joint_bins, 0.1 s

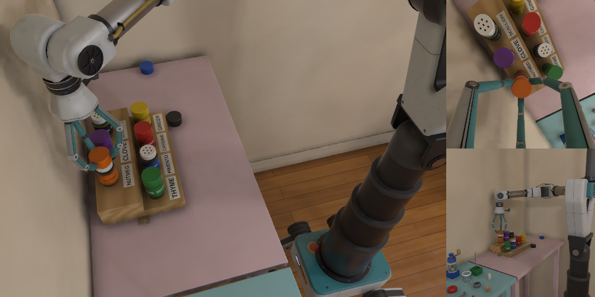R joints 87 26 -92 73 90 -85 -75, 690 -145 160, -2 3 -100, -53 85 4, 38, tips 0 -23 197, 23 14 199, -22 14 199. Torso joints 465. Base. Camera 528 386 796, -14 -60 -79, -97 22 0

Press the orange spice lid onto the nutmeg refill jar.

126 128 128 127 127 129 128 74 128 128 128 128 128 128 128 128 128 128 128 128 128
